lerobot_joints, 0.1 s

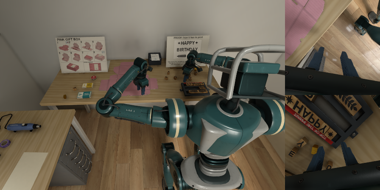R joints 101 6 -102 65 -76 85 3, 533 0 70, 0 1 -100, -82 57 0, 42. L joints 91 82 -70 121 -79 108 -19, 340 361 142, -1 1 -100, -86 -50 0, 42. Torso joints 271. Base. Camera -326 363 801, 69 -1 -72, -3 -100 -1
{"right_j1.pos": 100.6, "right_j2.pos": 6.2, "right_j3.pos": -101.9, "right_j4.pos": 65.4, "right_j5.pos": -75.7, "right_j6.pos": 84.6, "right_j7.pos": 2.5, "right_grip.pos": 38, "left_j1.pos": 90.7, "left_j2.pos": 81.5, "left_j3.pos": -69.6, "left_j4.pos": 121.0, "left_j5.pos": -78.8, "left_j6.pos": 108.3, "left_j7.pos": -18.5, "left_grip.pos": 38, "t1.pos": 271.4, "forward.pos": 0.0, "left.pos": 0.0, "turn_left.pos": 0.0}

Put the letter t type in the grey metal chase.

{"right_j1.pos": 101.1, "right_j2.pos": 3.5, "right_j3.pos": -102.4, "right_j4.pos": 61.4, "right_j5.pos": -74.4, "right_j6.pos": 85.0, "right_j7.pos": 18.2, "right_grip.pos": 38, "left_j1.pos": 90.7, "left_j2.pos": 81.5, "left_j3.pos": -69.6, "left_j4.pos": 121.0, "left_j5.pos": -78.7, "left_j6.pos": 108.3, "left_j7.pos": -18.5, "left_grip.pos": 38, "t1.pos": 271.5, "forward.pos": 0.0, "left.pos": 0.0, "turn_left.pos": 0.0}
